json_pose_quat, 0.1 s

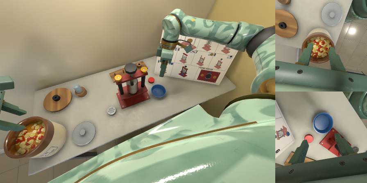R 403 -305 156, -21 16 -97, -76 60 26, 68. L 362 261 253, 0 0 -100, -100 6 0, 41. Base. Head -26 60. Camera 123 -29 584, 45 -22 -87, -43 -90 0
{"right": {"position": [0.403, -0.305, 0.156], "rotation": [0.059, 0.432, -0.892, -0.118], "gripper": 0.068}, "left": {"position": [0.362, 0.261, 0.253], "rotation": [0.001, -0.686, 0.728, 0.000], "gripper": 0.041}, "base": [0.000, 0.000, 0.000], "head": [-0.450, 1.051]}

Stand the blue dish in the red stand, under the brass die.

{"right": {"position": [0.403, -0.314, 0.110], "rotation": [0.065, 0.414, -0.897, -0.137]}}
